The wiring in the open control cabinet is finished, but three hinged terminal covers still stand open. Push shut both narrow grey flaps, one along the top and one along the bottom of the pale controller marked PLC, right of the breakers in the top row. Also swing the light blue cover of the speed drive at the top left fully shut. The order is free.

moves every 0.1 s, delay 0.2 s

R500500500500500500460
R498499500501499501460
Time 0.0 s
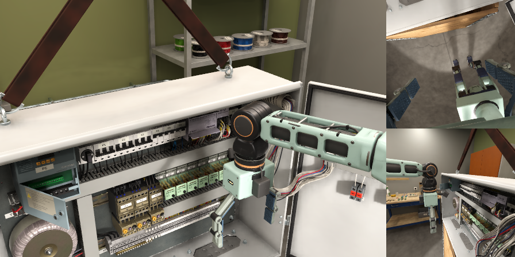C525 R531651429501600500584499555138e598584373

R494498501501496502460
R489495501502493503460
R483493503504490505460
R480491503505487506460
R478490503505486507460
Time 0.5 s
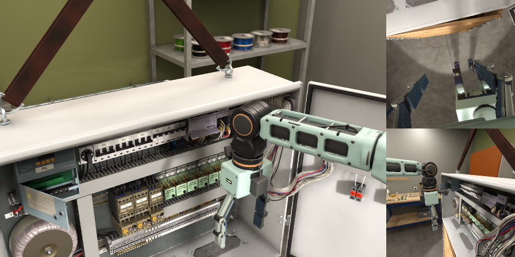C525 R527649429497600502579501561098e598584373

R476490504505485508460
R475489504506484508460
R476489503506485508460
R475489502506485508467
R475488501505485508500
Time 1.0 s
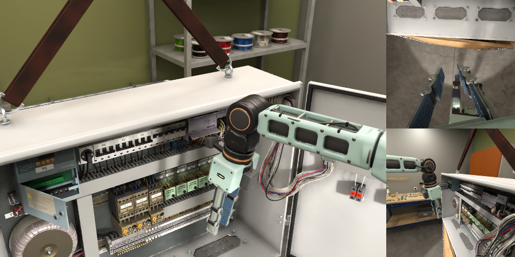C525 R515644431482598509559503580025e597584373

R473486499505485509500
R472485495505487511500
R470483491505488512500
R468480487505488513500
R467479484504488513500
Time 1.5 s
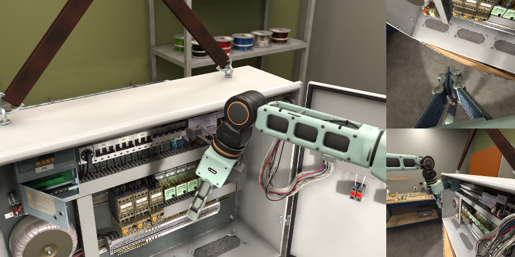C525 R500637430463592511536503593000e597584373

R466477480503489514500
R465475477503490515500
R465474474503491516500
R465474473502492516500
R465474473502492515500
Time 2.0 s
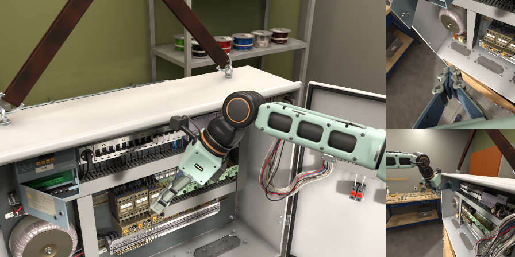C525 R480623419437577507513502599000e598584369

R464474472502491515500
R463478471502493513500
R462483469501495511500
R464490469500496507500
R467496471500498503500
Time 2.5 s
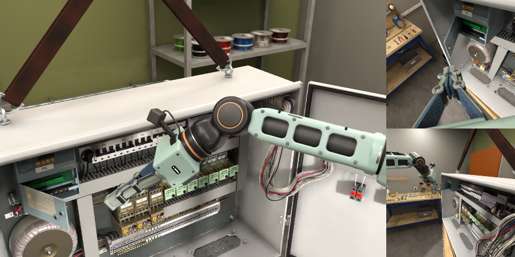C525 R462611405421561500500500600000e597584370

R473499476
R480500481
R489500490
hold
hold
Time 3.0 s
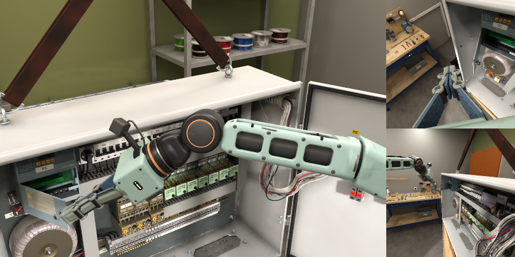C525 R447610391418558498498500600000e588586375

hold
R499500500
R494503505
R488506511
R483508518500500501500
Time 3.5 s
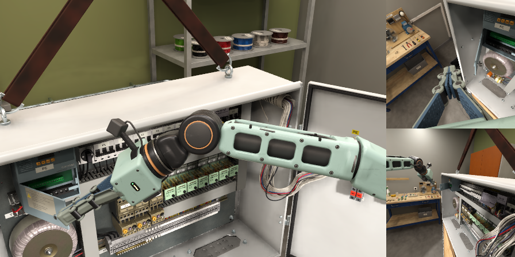C525 R447610392418557498498500600000e588586375

R482509522500500502500
R489506526500501505500
R498504529500501508500
R505501529500500510500
R506501528500500511500
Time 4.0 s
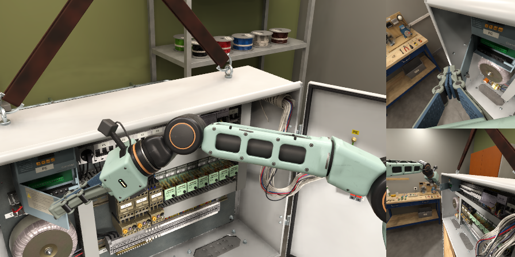C525 R439613403415553499498500600000e582589382

R503502523500501511500e516501515
R501502518500501511500e514503518
R500502516500501511500
R499502516500501511500
R498502516499501511500
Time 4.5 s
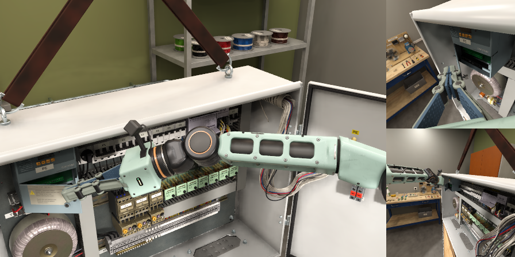C525 R441614415406535499499500600000e590589389

R497502516499500510500
R496503514500500510500
R496502510500500509500
R497502508500501508500
R497501507500501508500
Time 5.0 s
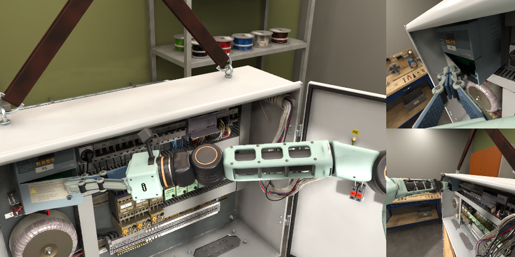C525 R440616423401516500500500600000e596600413

R496502507500500507500
R495502509500500506500
R495501507500500504500
R496500506
R497500505
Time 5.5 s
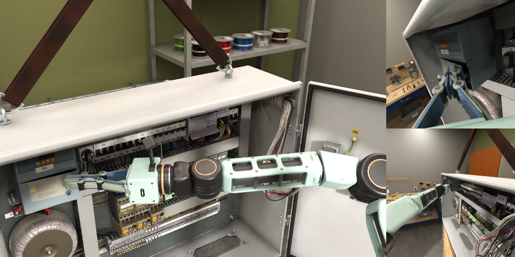C525 R438616427400504501501500600000e596612426

R497501504
R497501504
R497500504
R497500504
hold
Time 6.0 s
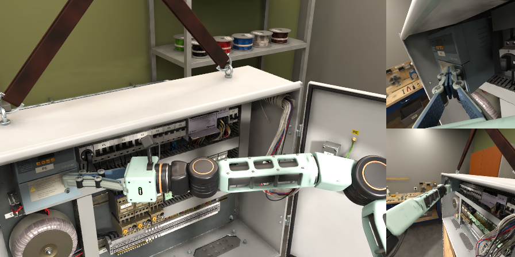C525 R437616429400504501501500600000e594614428

hold
R504500502
R513500499
R527500496500502500500
R537499495500503500500
R543499505500508500500
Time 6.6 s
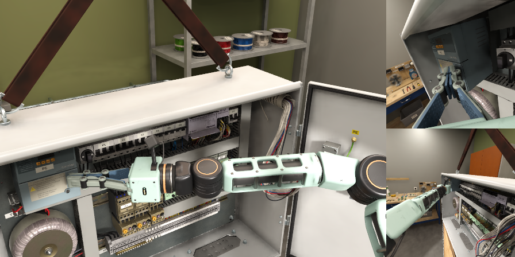C525 R440616429400504501501500600000e596614428

R545499518500512501500e542493492
R544499525500514501500e539493490
R544500528500515500500e537491485
R544499528500516500500e534489481
R544499528500516500500e531489479
